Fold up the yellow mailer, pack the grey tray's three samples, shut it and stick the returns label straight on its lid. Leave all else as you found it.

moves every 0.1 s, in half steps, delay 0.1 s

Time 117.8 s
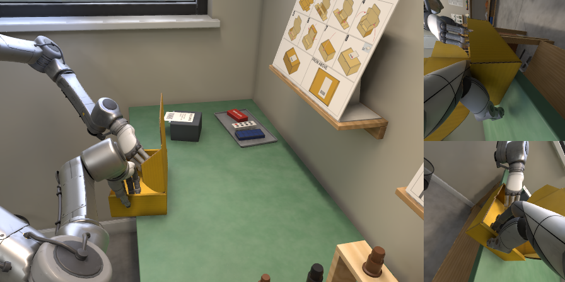C530 R447658437517599501490500600007t516537635i525560636m506561636r489560632e452601325 L454667495572568514480501598055t513484634i525409635m507415635r489415631e351596559

Rt503529488r500494497
Rt503528488
Rt503528488
Rt503528488
Rt503528488 Li501499501
Rt503528488 L498490502500506498500t499505500i501493500m500495500r500494500
Rt503528488 L495472507503518496500t499508500i501488500m500492500r500491500
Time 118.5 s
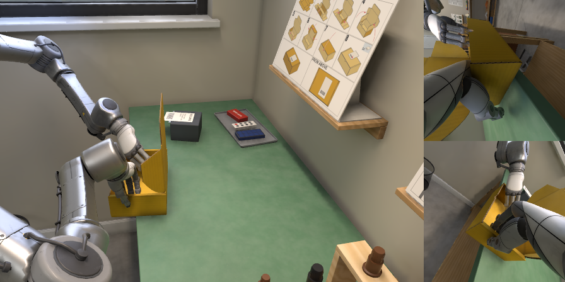C530 R447658437517599501490500600004t517539634i525559635m507560635r488559632e452601325 L454667495572568514481501598056t513484634i525409636m507415635r489414631e351596559

Rt503528488 L494444509503520496500i500492500
Rt503528488 L495414503i499499500
Rt503528488 L493404503498508500500i499504500
Rt503528488 L491416507492512501500i499504500
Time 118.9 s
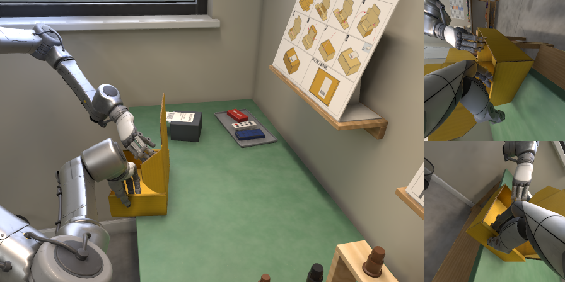C530 R447658437517599501490501600004t517539634i525559635m507560635r488559632e452601325 L453654496574567507491500600071t512491634i525400635m507407635r489406631e351585563

Rt503528488 L491438515486520502500i500504500
Rt503528488 L490458521481526503500i500503500
Rt503528488 L490470525479530505500i500503500
Rt503528488 L491472527479532505500
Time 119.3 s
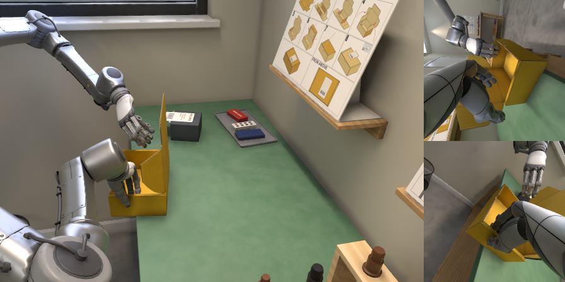C530 R447658437517599501490500600004t517539634i525559635m507559635r488559632e452601325 L451642499573568488506510599069t512492634i525405635m507407635r489406631e348575565

Rt503528488 L493470527479532505500
Rt503528488 L492472525479530505500
Rt503528488 L492474523479530505500
Rt503528488 L492474523479532505500
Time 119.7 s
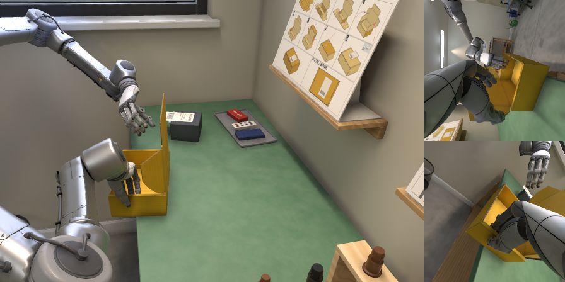C530 R447658437517599501490500600004t517539634i525559635m507559635r488559632e452601325 L449637503566567465525524594069t512492634i525406635m507407635r489406631e349574565

Rt503528488 L496472524479532505500
Rt503528488 L500476524479532505500
Rt503528488r501494497 L521482522483532503500
Rt503528488 L551492523491532503500
